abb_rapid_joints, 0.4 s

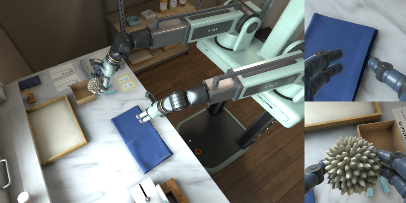R joints 8 92 121 -6 -57 92, 719 -289 143, 55 -16 -82, -17 -98 8, 64, tips 0 -45 145, 12 36 146, -12 37 146. L joints -17 82 73 28 -56 24, 591 -96 55, 31 -50 -81, -93 -33 -15, 36, tips 0 27 146, 12 -26 147, -12 -26 147. Torso joints 715. Camera 808 304 810, -31 -48 -82, -85 52 2
T_ROB_R: MoveAbsJ [8.3,92.0,120.7,-5.7,-57.4,91.9], vmax, fine, tool0;
T_ROB_R: g_MoveTo 64.4;
T_ROB_R: Set_thumb [0.0,-44.9,145.2];
T_ROB_R: Set_index [11.5,36.0,146.2];
T_ROB_R: Set_middle [-11.5,37.3,146.5];
T_ROB_L: MoveAbsJ [-17.2,81.7,73.0,27.6,-56.4,24.0], vmax, fine, tool0;
T_ROB_L: g_MoveTo 35.7;
T_ROB_L: Set_thumb [0.0,27.3,145.6];
T_ROB_L: Set_index [11.5,-25.5,146.8];
T_ROB_L: Set_middle [-11.5,-25.5,146.8];
Set_torso [715.0];

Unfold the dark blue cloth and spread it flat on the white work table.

T_ROB_R: MoveAbsJ [8.3,92.0,120.7,-5.7,-57.4,92.0], vmax, fine, tool0;
T_ROB_R: g_MoveTo 49.5;
T_ROB_R: Set_thumb [0.0,-31.4,143.8];
T_ROB_R: Set_index [11.5,24.7,144.4];
T_ROB_R: Set_middle [-11.5,25.2,144.8];
T_ROB_L: MoveAbsJ [-17.5,81.4,74.1,27.6,-56.0,24.2], vmax, fine, tool0;
T_ROB_L: g_MoveTo 36.5;
T_ROB_L: Set_thumb [0.0,27.0,146.0];
T_ROB_L: Set_index [11.5,-25.8,146.8];
T_ROB_L: Set_middle [-11.5,-25.8,146.8];
